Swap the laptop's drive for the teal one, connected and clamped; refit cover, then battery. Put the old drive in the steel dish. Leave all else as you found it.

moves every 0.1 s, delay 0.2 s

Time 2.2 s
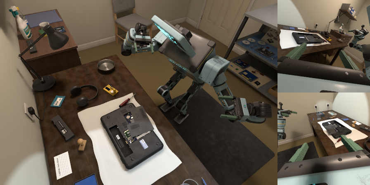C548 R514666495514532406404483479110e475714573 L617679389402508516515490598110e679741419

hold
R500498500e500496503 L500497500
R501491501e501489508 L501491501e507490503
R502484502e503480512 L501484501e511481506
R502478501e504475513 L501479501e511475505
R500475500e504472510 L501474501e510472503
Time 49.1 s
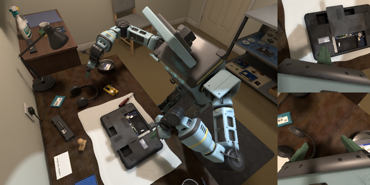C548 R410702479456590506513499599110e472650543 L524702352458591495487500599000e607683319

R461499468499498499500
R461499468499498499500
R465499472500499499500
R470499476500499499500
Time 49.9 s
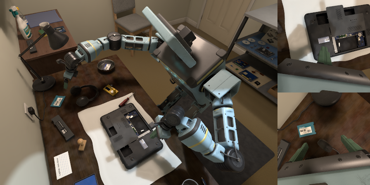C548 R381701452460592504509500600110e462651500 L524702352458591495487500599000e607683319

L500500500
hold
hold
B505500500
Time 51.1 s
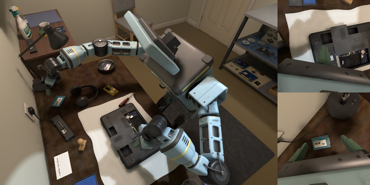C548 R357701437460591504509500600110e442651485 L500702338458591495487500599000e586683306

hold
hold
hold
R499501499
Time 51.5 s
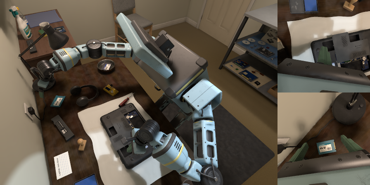C548 R351701433460591504509500600110e433651479 L494702334458591495487500599000e578683300

hold
hold
hold
hold
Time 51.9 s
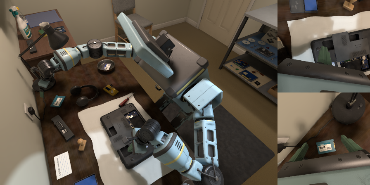C548 R351701433459591504509500600110e434651480 L495702334458591495487500599000e579683301

hold
R501512498
R503524497
R503529497500499500500
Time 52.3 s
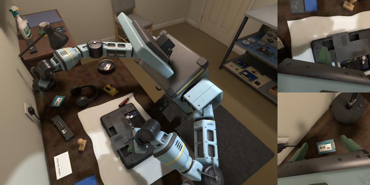C548 R351701433459591504509500600110e434651480 L495702334458591495487500599000e579683301

R502525497
R502516498
R501506499
R500501500
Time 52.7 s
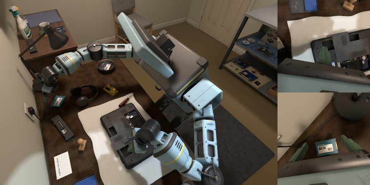C548 R352712432459591503508500600110e433656480 L495702334458591495487500599000e579683301

R500501500
hold
hold
hold
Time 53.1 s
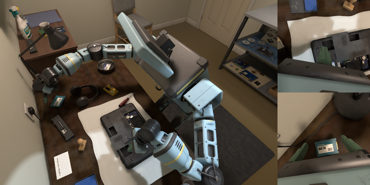C548 R353713431459591503508500600110e433657480 L495702334458591495487500599000e579683301

R501515500
R501529500
R500531501
R500523500
R501516500
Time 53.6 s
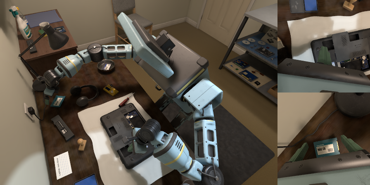C548 R353720431459591503508500600110e433660480 L495702334458591495487500599000e579683301

R501511500
R500505500
hold
hold
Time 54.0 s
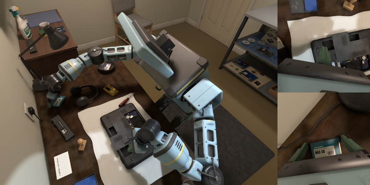C548 R353727432459591503508500600110e433664479 L495702334458591495487500599000e579683301

R500501500500500499460
R500501500500500499460
R500500500500500500460
R500500500500500500490
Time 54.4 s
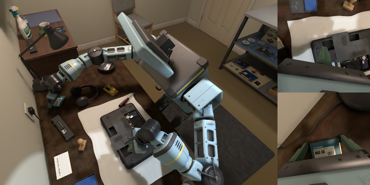C548 R353728431460591503508500600101e433665478 L495702334458591495487500599000e579683301

R500500500500500500490
R500500500500500500490
hold
hold
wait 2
